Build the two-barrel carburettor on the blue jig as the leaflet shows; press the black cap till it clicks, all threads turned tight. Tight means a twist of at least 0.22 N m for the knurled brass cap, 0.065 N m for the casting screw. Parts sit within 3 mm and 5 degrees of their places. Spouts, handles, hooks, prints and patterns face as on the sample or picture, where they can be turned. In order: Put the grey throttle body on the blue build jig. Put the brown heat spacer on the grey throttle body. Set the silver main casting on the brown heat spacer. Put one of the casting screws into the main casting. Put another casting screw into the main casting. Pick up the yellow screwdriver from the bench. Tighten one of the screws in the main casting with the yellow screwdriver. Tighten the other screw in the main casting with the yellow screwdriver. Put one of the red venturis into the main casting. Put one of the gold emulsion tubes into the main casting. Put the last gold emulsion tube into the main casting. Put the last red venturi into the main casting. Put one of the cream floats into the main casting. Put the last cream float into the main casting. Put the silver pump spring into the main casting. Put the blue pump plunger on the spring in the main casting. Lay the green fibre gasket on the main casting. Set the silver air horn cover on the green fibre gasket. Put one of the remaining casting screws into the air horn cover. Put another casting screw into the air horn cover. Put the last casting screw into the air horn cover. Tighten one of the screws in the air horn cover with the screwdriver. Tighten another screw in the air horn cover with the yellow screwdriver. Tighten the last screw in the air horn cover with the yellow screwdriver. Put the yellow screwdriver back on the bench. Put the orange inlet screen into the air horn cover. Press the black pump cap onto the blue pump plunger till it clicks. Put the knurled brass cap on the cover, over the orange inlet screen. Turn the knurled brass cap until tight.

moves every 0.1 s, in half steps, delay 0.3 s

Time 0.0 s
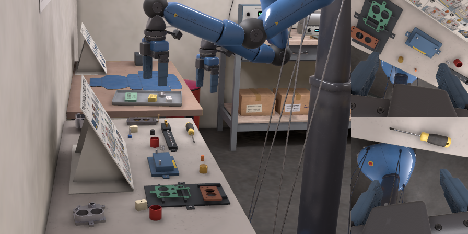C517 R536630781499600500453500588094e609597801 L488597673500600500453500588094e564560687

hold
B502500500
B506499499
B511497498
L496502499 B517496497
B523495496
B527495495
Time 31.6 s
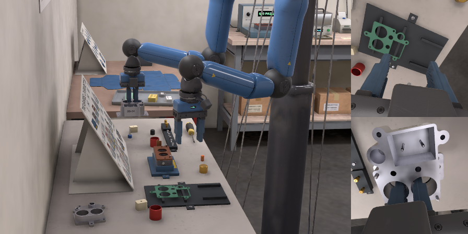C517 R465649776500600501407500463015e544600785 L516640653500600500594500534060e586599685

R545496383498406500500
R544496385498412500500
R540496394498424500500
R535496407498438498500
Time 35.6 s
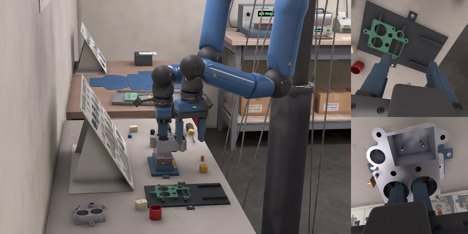C517 R494658700501600500513500401015e536597768 L516639652500600500594500534060e587599685

hold
hold
R500498500
R500478502
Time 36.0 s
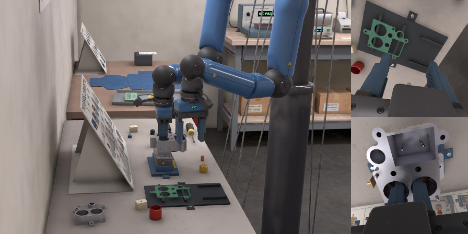C517 R494658700500600500513500401017e537597768 L516639652500600500594500534060e587599685

R500456502
R502442500
R502436500
R500446500
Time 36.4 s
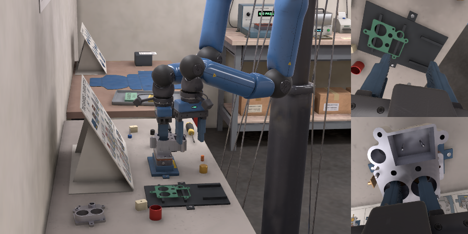C517 R494654700501600500513500401029e537597768 L516639652500600500594500534060e587599685

R498462500
R500474500
R500484500
R500490500
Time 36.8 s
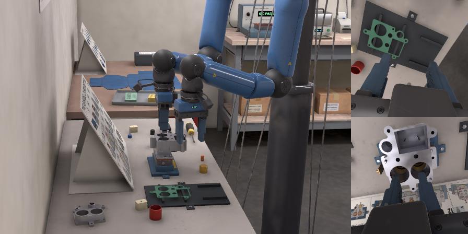C517 R495642701501600500513500401029e536597767 L516639652500600500594500534060e587599685

R500492500
hold
hold
hold
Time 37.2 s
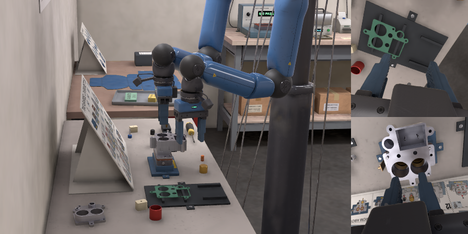C517 R494639700501600500513500401029e536597767 L516639652500600500594500534060e587599685

B498502498
B495507493
B491514486
B488521479
B484528473
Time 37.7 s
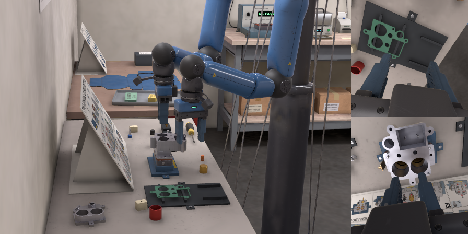C517 R495639701501600500512500401029e537597766 L516639652500600500594500534060e587599684

B481533469
B479537465
B478539463
B478539461
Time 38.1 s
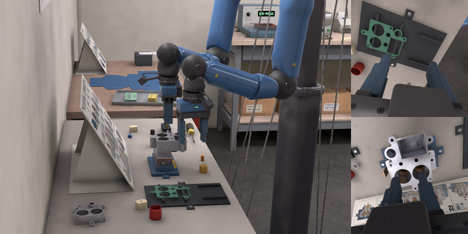C517 R501639701501600500505500400029e550597763 L520639651500600500596500527060e593599677

B478538462
B480536464
B482532468
B484527473
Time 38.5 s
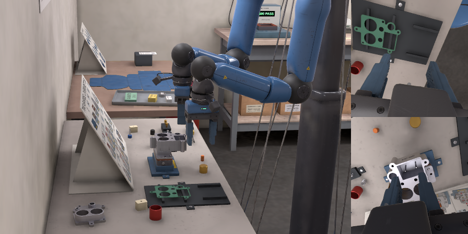C517 R513639699501600500494500400029e568597755 L525639648500600500599500516060e601599665

B487521479
B491515486
B496507493
hold
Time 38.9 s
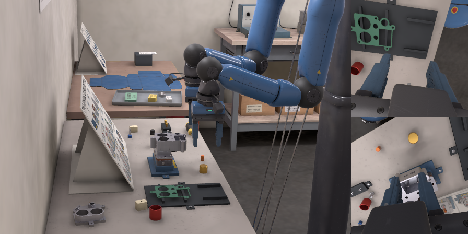C517 R522639697500600500485500401029e581597749 L530639644500600500600500507060e606599656

hold
hold
hold
hold
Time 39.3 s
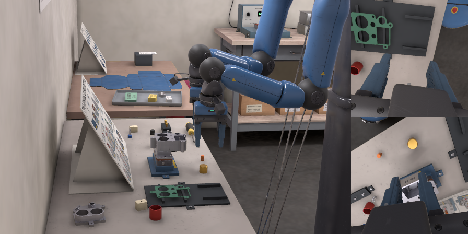C517 R524639696500600500483500401029e582597748 L530639644500600500600500505060e607599654

R502498500500502500492
R495494514500508500500
R487494535500518500500
R475516564500536500500
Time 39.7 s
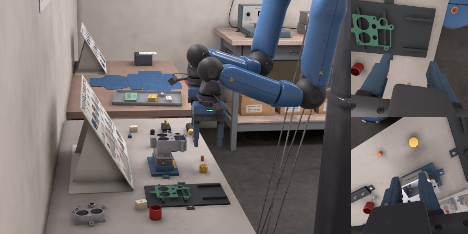C517 R523639697501600500483500402029e582597748 L530639644500600500600500505060e607599655

R467542587500554500500
R464558599502568500500
R462562603502576502500
R464564603502580502500
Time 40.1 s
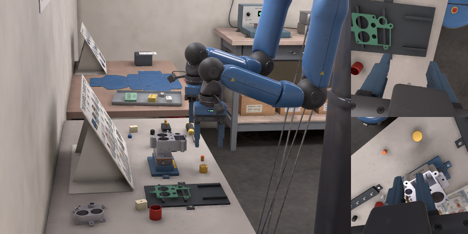C517 R520640704501600499468500405021e583597750 L530639644500600500600500505060e607599654

R462564601502580502500
R464564597500574500500
R467558589500562500500
R473542568502544502500
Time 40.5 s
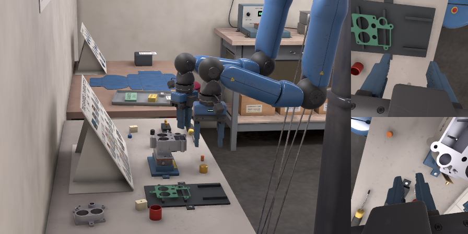C517 R511655729501600500418500443021e586598758 L530639644500600500600500505060e607599654

R482526546502526502500
R488516527502514502500
R493510517500508502500
R497506510500506500500
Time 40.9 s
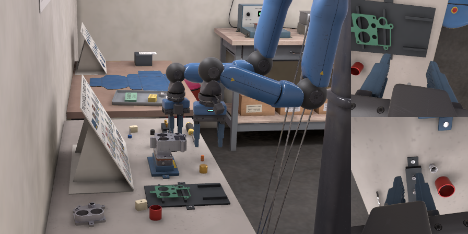C517 R505666747501600499402500481021e583598760 L530639644500600500600500505060e607599654

hold
R498500502
hold
hold
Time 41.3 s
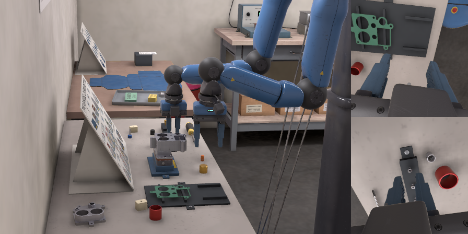C517 R504668750500600499401500487021e582598760 L530639644500600500600500505060e607599654

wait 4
R498500502
hold
hold
hold
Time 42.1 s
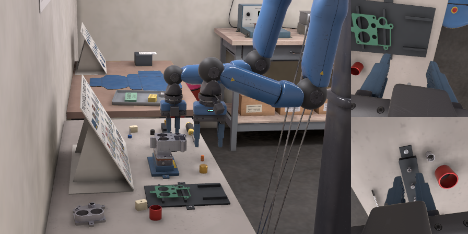C517 R503668750500600500401500487021e582598760 L530639644500600500600500505060e607599654

R502518498
R502536498
R500536500
R500526500
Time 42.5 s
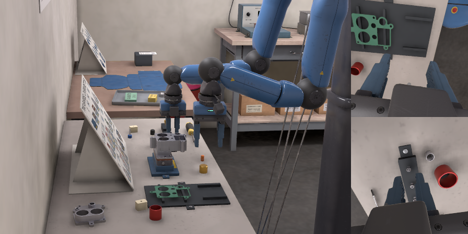C517 R503670750500600500401500487021e581598760 L530639644500600500600500505060e607599654

R500514500
hold
R500500500
R500500500500500502479
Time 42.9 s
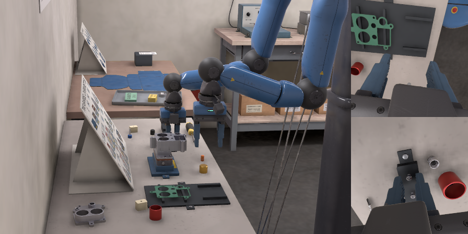C517 R503676750501600500401500487021e580598760 L530639644500600500600500505060e607599654

hold
hold
hold
hold
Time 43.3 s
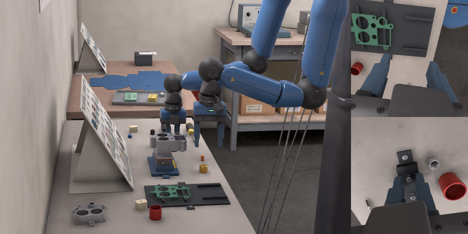C517 R503676750499600500401499487013e580598760 L530639644500600500600500505060e607599654

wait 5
R500484500
R500466496
R494446478
R488434455
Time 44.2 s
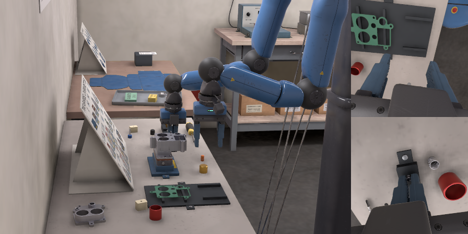C517 R503676750500600500401500487007e581598760 L530639644500600500600500505060e607599654

R478434424
R470442400500500498500
R469450396
R472458404
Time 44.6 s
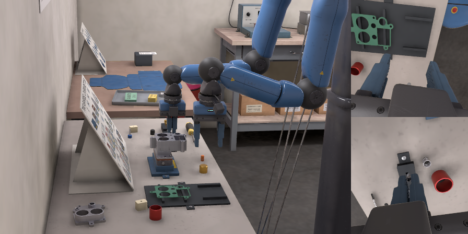C517 R501664743499600500401499487007e579597758 L530639644500600500600500505060e607599654

R480468427
R486478453
R492488473
R497492484
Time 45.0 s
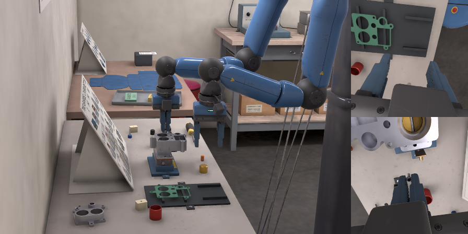C517 R495653722500600500401500487007e569593750 L530639644500600500600500505060e607599654

R497494490
R498496494
hold
R500500498
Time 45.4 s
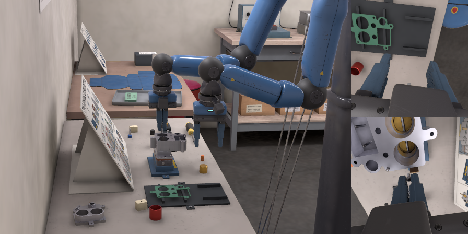C517 R493651716500600500401500487007e566592748 L530639644500600500600500505060e607599654

hold
hold
R500520502
R500540502
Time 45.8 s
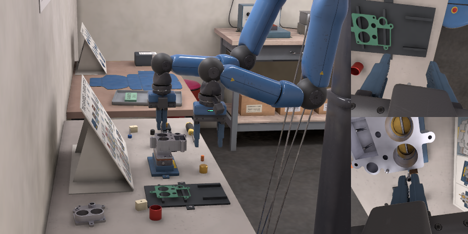C517 R493650715500600500401500487007e566592748 L530639644500600500600500505060e607599654

R502546502
R500542502
R500532502
R500520500
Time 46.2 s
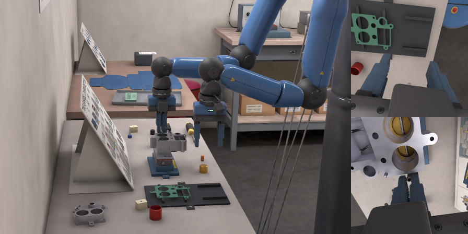C517 R493656715500600500401500487007e566592747 L530639644500600500600500505060e607599654

hold
hold
hold
R500500500502500500510
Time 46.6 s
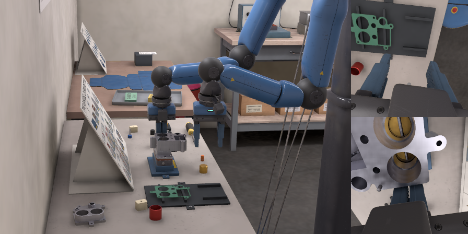C517 R493662716500600500401500487007e565592747 L530639644500600500600500505060e607599654

R500500500502500500507
hold
hold
hold
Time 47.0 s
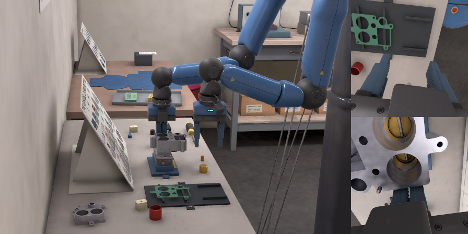C517 R493662715500600501401500487007e565592747 L530639644500600500600500505060e607599654

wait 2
R500496500
R502490502
R505478516
R509472533500500500507
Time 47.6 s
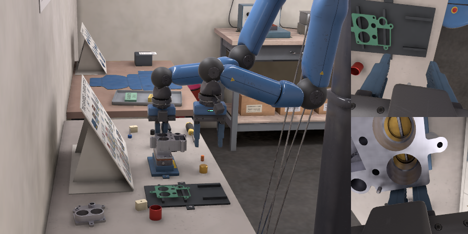C517 R493662715500600501401500487014e565592747 L530639644500600500600500505060e607599654

R515488563
R519510591
R525526604
R525532606
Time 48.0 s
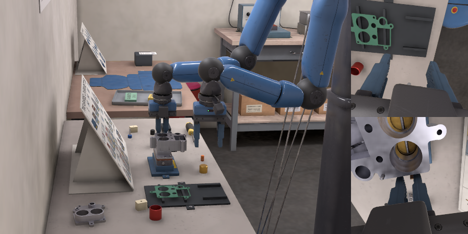C517 R494658721500600500401500487014e569594751 L530639644500600500600500505060e607599654

R522532597500500500500
R519528581
R513520557
R509512537
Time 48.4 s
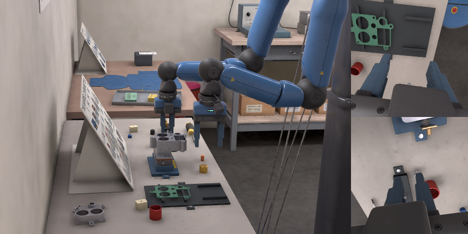C517 R499664743500600500401500487021e578597759 L530639644500600500600500505060e607599654

R506506524
R503504514
R503502510
R502502506
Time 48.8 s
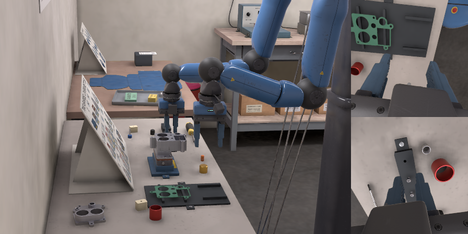C517 R502667754500600500401500487021e581598761 L530639644500600500600500505060e607599654

hold
R500500500
hold
hold
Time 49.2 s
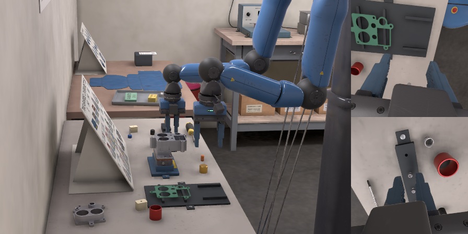C517 R503668757500600500401500487021e581598761 L530639644500600500600500505060e607599654

R500518500
R500536500
R502536500
R500528500
R500516500
